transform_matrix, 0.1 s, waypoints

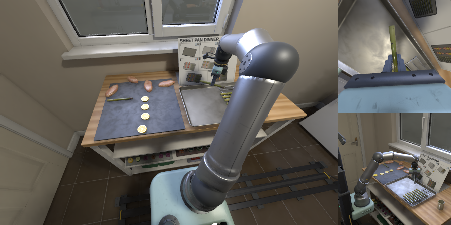R 546 -217 92, 0 0 -100, 81 -59 0, 13. Base. Head -8 51. Camera 8 139 518, 63 -9 -77, -15 -99 0
matrix: 0.591 0.807 -0.004 0.546 0.807 -0.591 -0.003 -0.217 -0.005 -0.001 -1.000 0.092; gripper: 0.013
base: 0.000 0.000 0.000
head: -0.147 0.885

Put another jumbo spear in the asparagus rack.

matrix: 0.393 0.919 -0.003 0.545 0.919 -0.393 -0.001 -0.271 -0.002 -0.002 -1.000 0.093; gripper: 0.009
base: 0.000 0.001 0.000
head: -0.134 0.885
